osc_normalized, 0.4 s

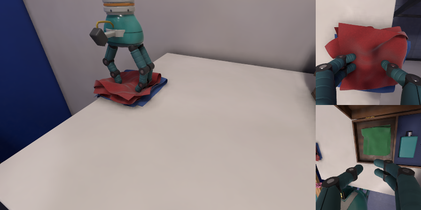R 492 -292 229, 1 30 -95, -1 -95 -30, 22, tips 0 -20 146, 12 19 146, -12 20 147. L 465 252 21, -1 -2 -100, 2 100 -2, 51, tips 0 35 145, 12 -33 147, -12 -33 147. Base. Head 26 35. Camera 187 38 193, 73 36 -58, 44 -90 0

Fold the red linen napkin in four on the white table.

[0.000, 0.000, 0.000, 0.000, 0.000, 0.000, 0.65, 0.000, 0.000, 0.000, 0.000, 0.000, 0.000, 0.000, 0.000, 0.000, 0.000, 0.000, 0.000, 0.000, 0.000, 0.000, 0.21, 0.000, -0.003, 0.006, 0.000, 0.002, -0.007, 0.000, 0.007, 0.000, 0.000, 0.000, 0.000, 0.000, 0.000]
